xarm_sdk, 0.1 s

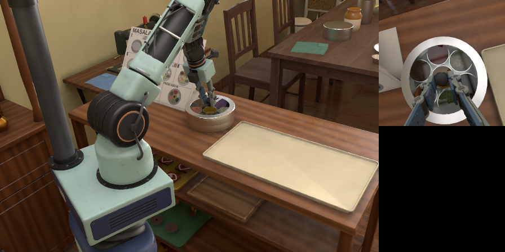R 516 347 945, 30 11 -95, 34 -94 0, 26. Base. Camera -225 -736 1617, 44 74 -51, 84 -54 -6
arm.set_servo_cartesian([515.9, 347.3, 945.1, 179.9, -18.9, 20.0])
arm.set_gripper_position(163)
base.move(0.0, 0.0, 0.0)

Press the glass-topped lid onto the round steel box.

arm.set_servo_cartesian([515.4, 346.5, 939.1, 180.4, -20.4, 19.9])
arm.set_gripper_position(0)
base.move(-0.1, -0.3, 0.0)
